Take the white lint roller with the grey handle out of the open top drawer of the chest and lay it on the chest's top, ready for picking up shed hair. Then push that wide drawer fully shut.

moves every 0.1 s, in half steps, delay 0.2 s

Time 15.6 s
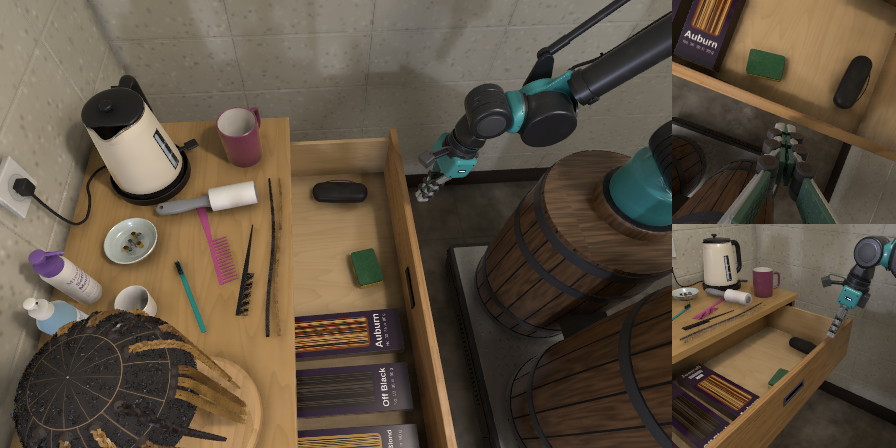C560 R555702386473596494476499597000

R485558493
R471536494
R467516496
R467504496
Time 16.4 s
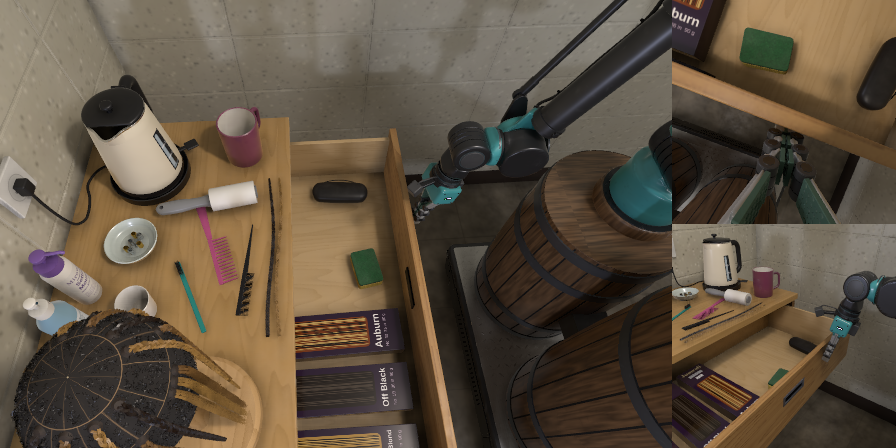C560 R552722384476597494476500597000

R391498493496498520500
R386498491495500522500
R383498491495500525500
R383496491495498525500
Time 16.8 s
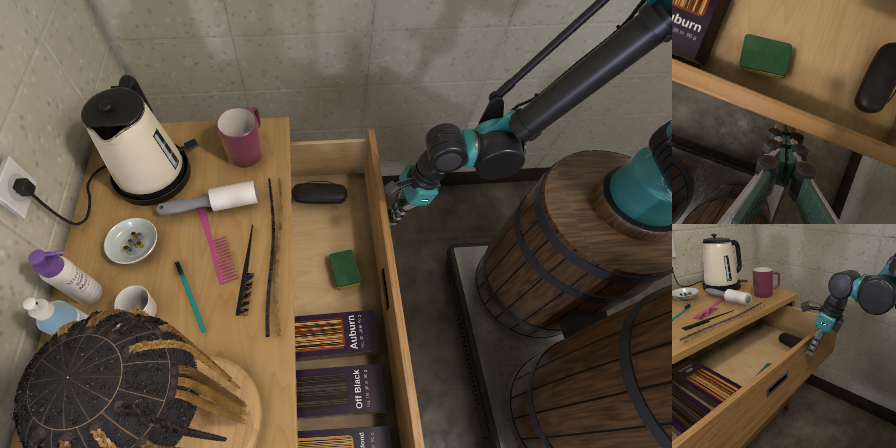C560 R535722383469595492476500597000

R384496492495498525500
R384496492494500526500
R387494492494500526500
R391494493495500522500
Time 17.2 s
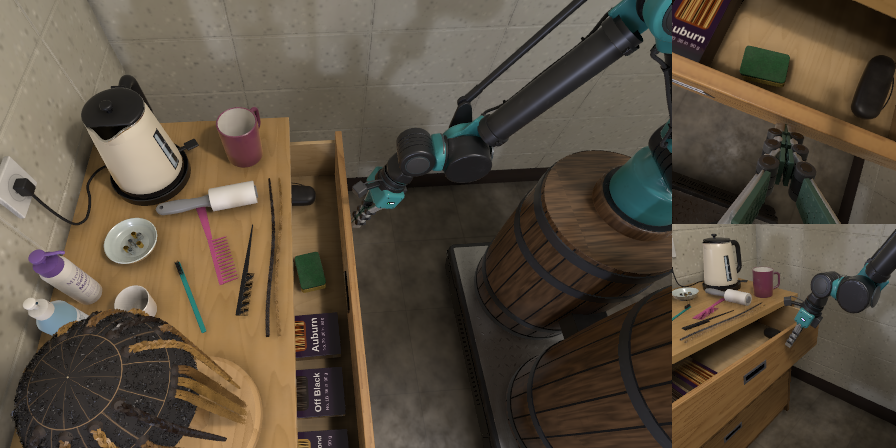C560 R513723381457590489476500597000

R404492493497500516500
R419492495498500512500
R434492495
R444490495
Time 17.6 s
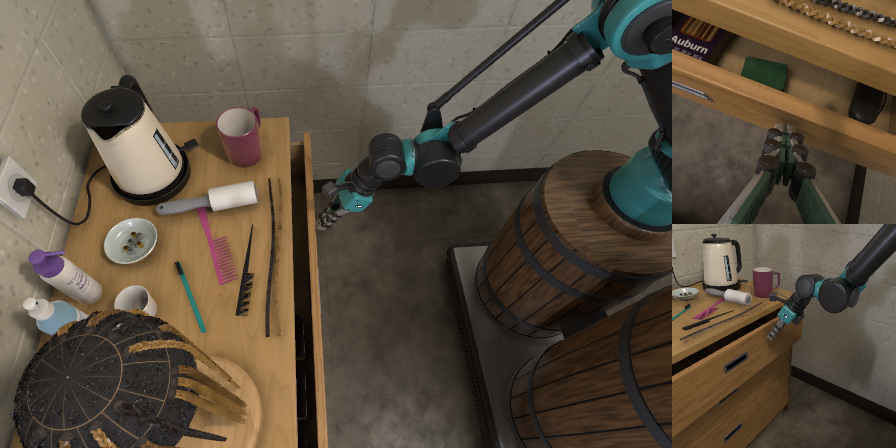C560 R493723380448584487476500597000

R451490496
R453490497
R459490497
R466490497
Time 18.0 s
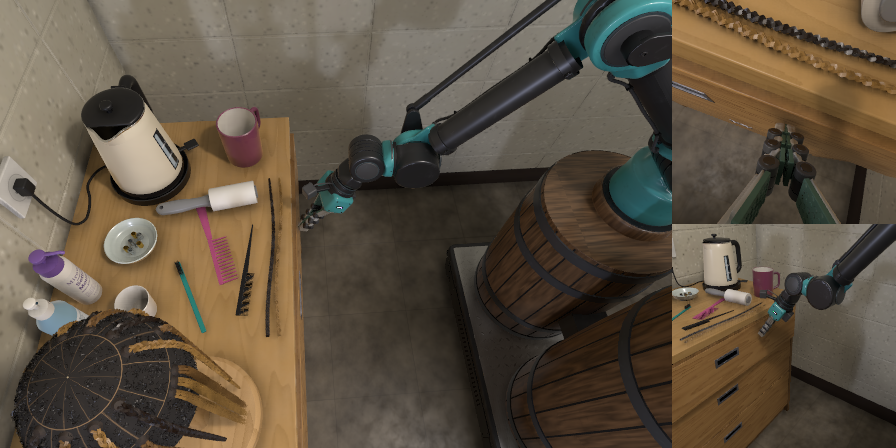C560 R482723379447584486476501597000

R476490498
hold
hold
R506484499499500507540
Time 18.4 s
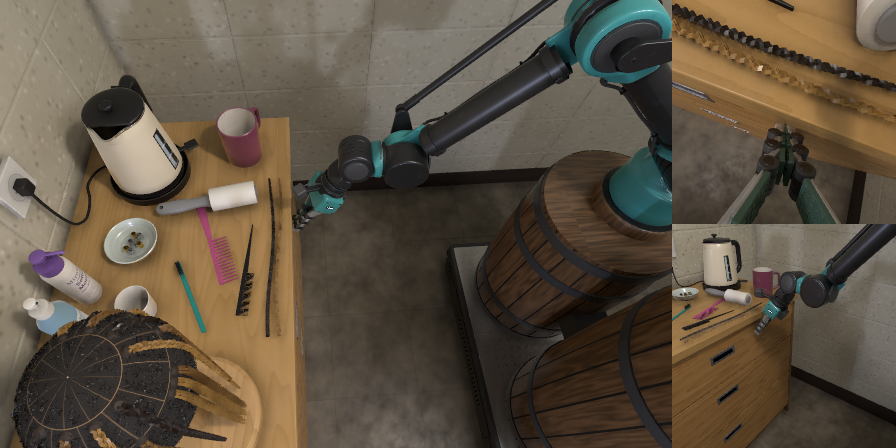C560 R479723379447584486476501597000

R529476503499500507540
R559466505501498506540
R577454504500498503540
R583444504500500503540
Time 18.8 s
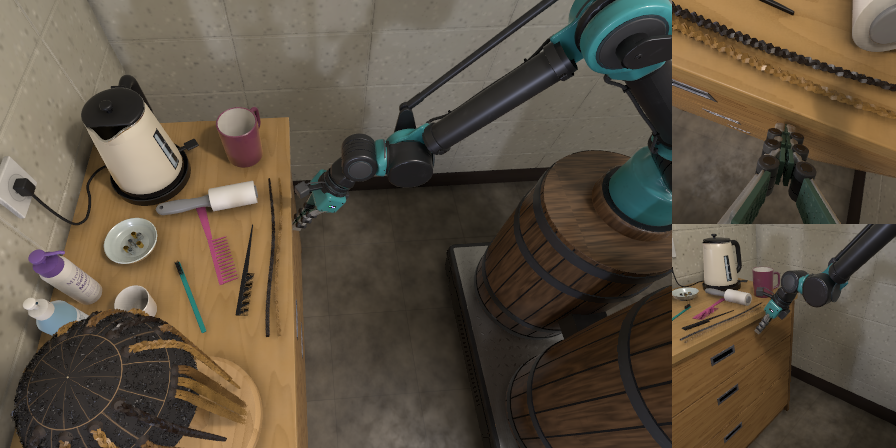C560 R482721379445583486476500597000

R581442505500500500540
R576442506500500500540
R569446505500500500540
R553458502500500500540
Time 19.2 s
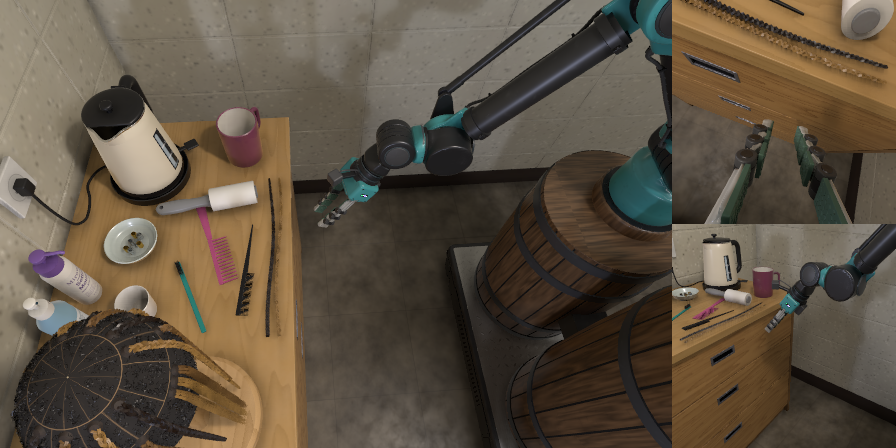C560 R498711380444582486475500597037

R534472503500500500540
R517486501500500500537
hold
hold
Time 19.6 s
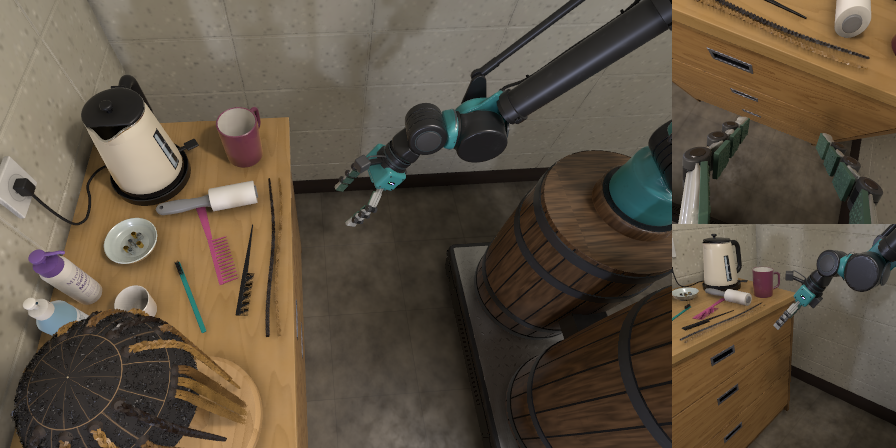C560 R509702381444582486475500597093

hold
hold
hold
hold
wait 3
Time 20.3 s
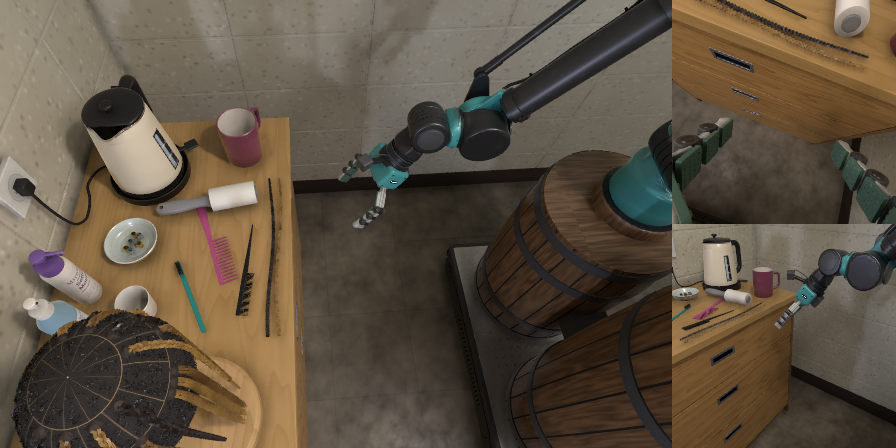C560 R510701381444582486475500597116

hold
hold
hold
hold
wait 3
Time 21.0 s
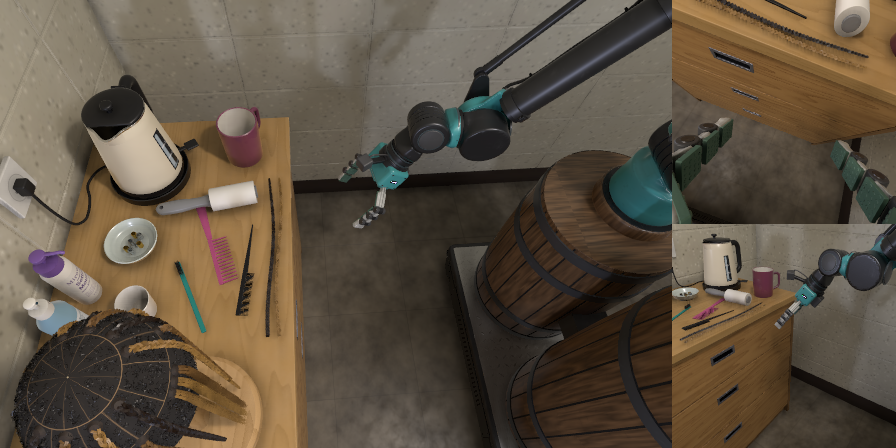C560 R510701381444582486475500597116

hold
hold
hold
hold
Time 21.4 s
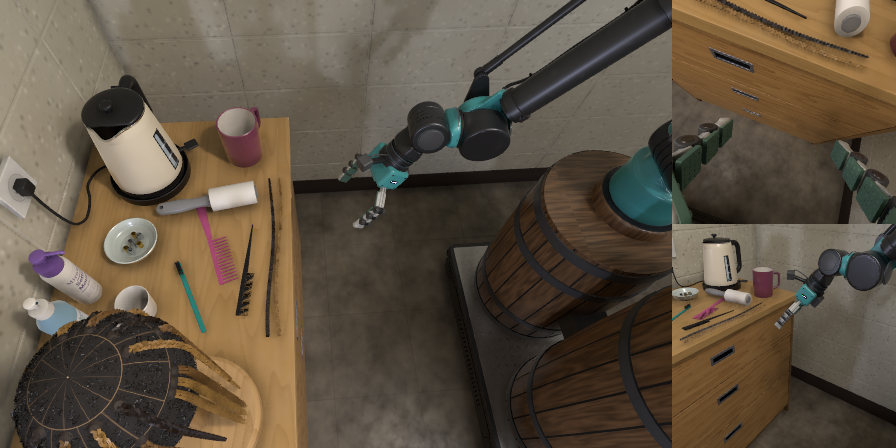C560 R510701381444582486475500597116

done
